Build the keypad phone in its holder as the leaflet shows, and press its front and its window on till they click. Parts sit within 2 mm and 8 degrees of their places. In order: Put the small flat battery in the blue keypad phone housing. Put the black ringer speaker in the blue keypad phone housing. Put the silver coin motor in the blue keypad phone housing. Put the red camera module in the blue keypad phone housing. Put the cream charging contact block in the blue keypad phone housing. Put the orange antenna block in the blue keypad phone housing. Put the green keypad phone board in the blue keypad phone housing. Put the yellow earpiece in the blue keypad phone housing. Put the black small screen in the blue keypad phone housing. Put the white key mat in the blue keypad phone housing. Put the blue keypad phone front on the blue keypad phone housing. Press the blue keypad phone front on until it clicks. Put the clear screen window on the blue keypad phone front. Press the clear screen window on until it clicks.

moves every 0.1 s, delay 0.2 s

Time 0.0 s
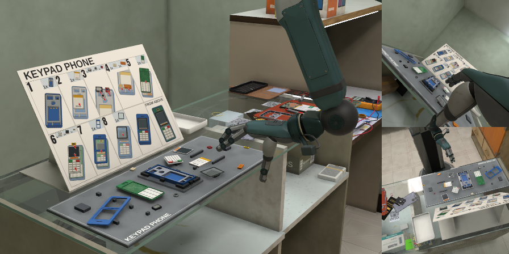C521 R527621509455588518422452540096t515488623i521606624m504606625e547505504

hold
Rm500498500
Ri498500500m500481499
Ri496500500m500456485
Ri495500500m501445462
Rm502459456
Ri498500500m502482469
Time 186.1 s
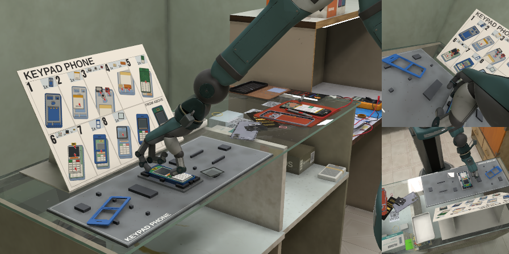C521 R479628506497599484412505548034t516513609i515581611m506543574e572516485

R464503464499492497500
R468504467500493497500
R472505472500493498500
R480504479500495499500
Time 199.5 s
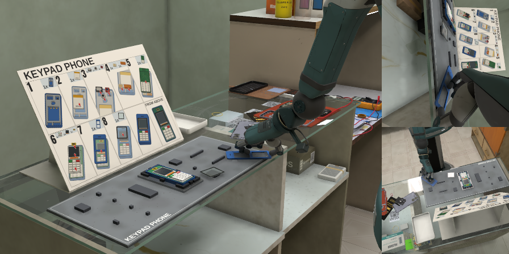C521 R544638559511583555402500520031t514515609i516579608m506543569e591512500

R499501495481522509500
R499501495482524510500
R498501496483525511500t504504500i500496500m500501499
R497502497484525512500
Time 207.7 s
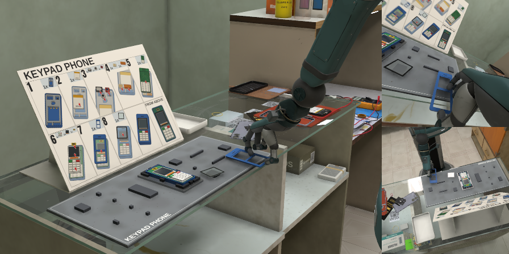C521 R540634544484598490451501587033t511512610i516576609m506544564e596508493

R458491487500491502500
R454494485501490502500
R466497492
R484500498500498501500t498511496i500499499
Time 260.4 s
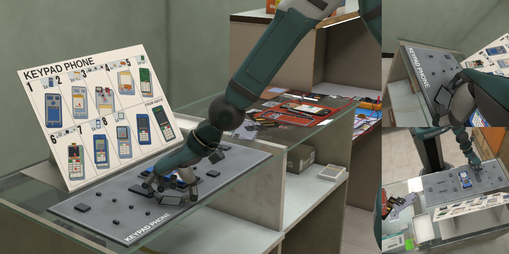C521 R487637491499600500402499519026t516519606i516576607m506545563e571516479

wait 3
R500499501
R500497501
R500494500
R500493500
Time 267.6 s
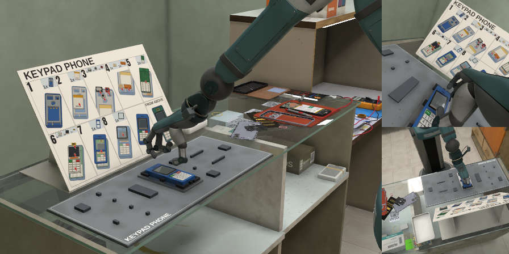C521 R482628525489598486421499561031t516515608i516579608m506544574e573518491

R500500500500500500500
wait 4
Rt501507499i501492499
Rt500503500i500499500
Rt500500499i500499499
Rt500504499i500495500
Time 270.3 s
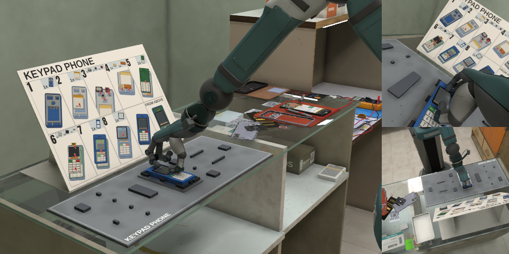C521 R482634525489598486421500561016t517525606i517568607m506544574e569520492

R500516500t500501501
Rt499500501
Rt500502501i500498501m500500499
Rt499504500i500496500m500500497
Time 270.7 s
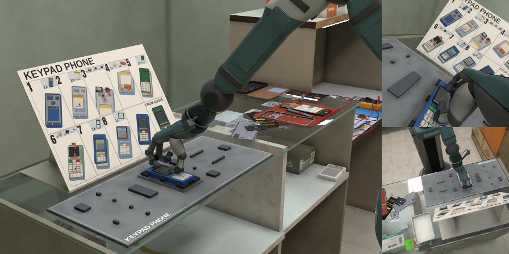C521 R482634525488598486421499561016t518525605i518568606m506544574e569521493

hold
Rm500500497
Rm500500497
Rt500500502i500500502m500500497
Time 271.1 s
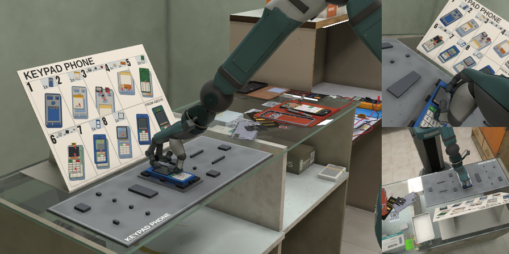C521 R482635526488598486421499561012t518528603i518565605m506544571e568521493

Rt500499503i500501503m500500497
Ri499502503
Rt499497503
Rm500500501
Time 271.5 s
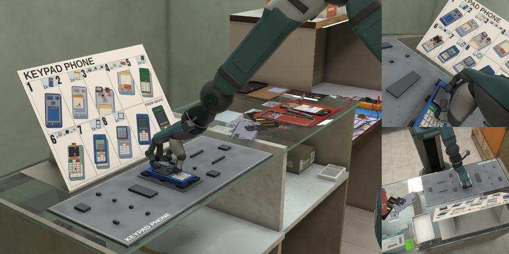C521 R482635526488598486421499561010t518529603i518565605m506544568e568521493

Ri499503503m500500502
Rm500500503
Rm500500503
hold
Rm500500502
hold
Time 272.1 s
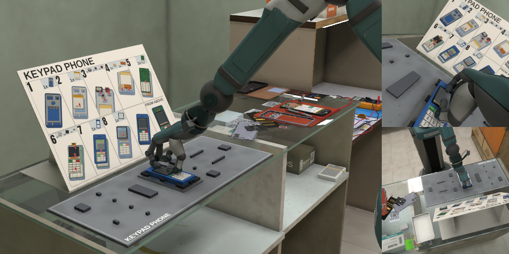C521 R482635526488598486421499561010t518529603i518565605m506544570e568521493

hold
hold
Rm500500501
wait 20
R501505498t500496504
R501497498t501491512i498510512
R501493499t498476520i496526520m500500501
R501492499t497466517i496536516m500500502
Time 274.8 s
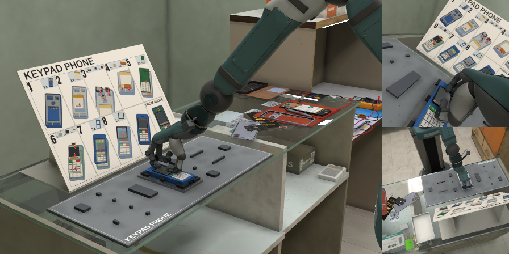C521 R482635526488598486421499561010t518529603i518565605m506543573e569521493

R502493498500500501500t497463508i499539507
R502492497502499502500t499465498i502530497
R508483493505497505500t500464493i502508498
R510472492508496510500t499480494i500500501
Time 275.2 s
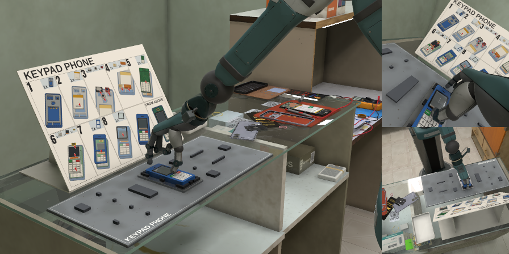C521 R481629526487598487421498561042t517514625i514599625m506543574e572518491

R511471492509495512500t499500500
R510473492511495513500t499506503i500498501
R511473491512495514500t500507503
R511473490512495514500
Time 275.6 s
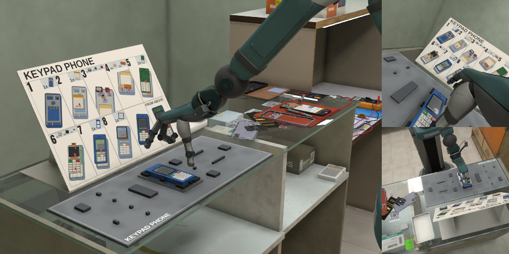C521 R485620523477597495419483556079t516481620i515607623m506543574e580513487

R511473491512496513500t500502501
R511474491512496513500
R511474491512496514500
R511474491512497514500
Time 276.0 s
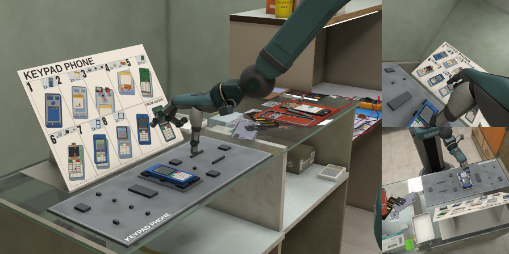C521 R489608520458590509421458545072t516487623i516606624m506543574e590508483

R509477492511497512500
R508480493510498510500
R505486495507499508500
R503492497504499505500
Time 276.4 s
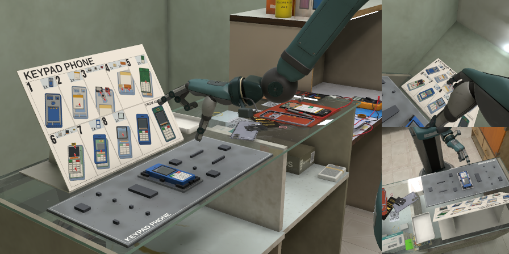C521 R492596517441578522429437532072t516488623i516606624m506543574e597505479

R501497499
hold
R500500500500500500500
hold
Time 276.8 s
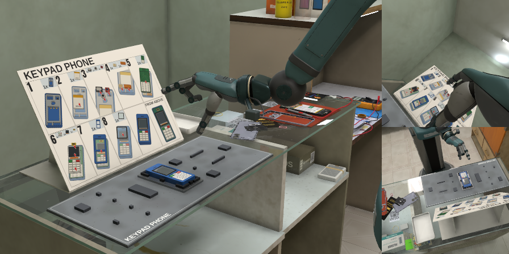C521 R494592516434571526434429526072t516488623i516606624m506543574e598505478

hold
hold
hold
hold
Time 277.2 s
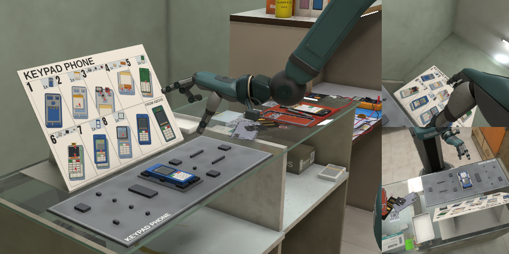C521 R494592516434571526434429526072t516488623i516606624m506543574e598505478

hold
hold
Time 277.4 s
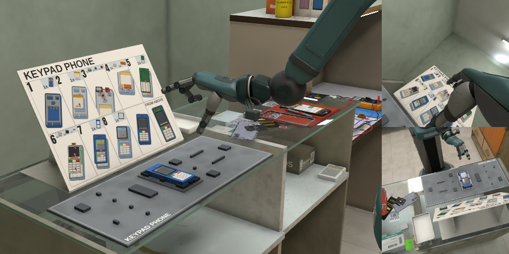C521 R494592516434571526434429526072t516488623i516606624m506543574e598505478

hold
hold
hold
hold
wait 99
done
